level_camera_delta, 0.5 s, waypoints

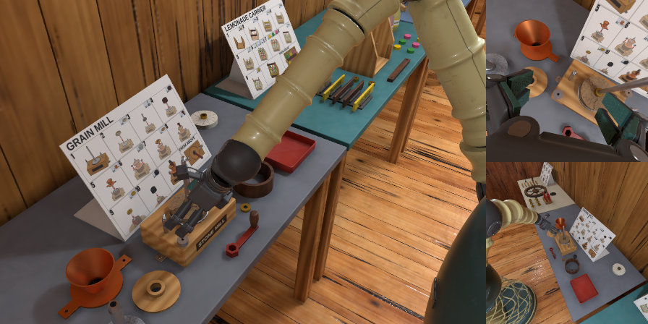R -132 723 705, -54 82 20, 32 -2 95, 112. Base. Camera 903, 0 63 77, 100 0 0

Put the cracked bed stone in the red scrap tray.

R519537593508511528500 B500500500
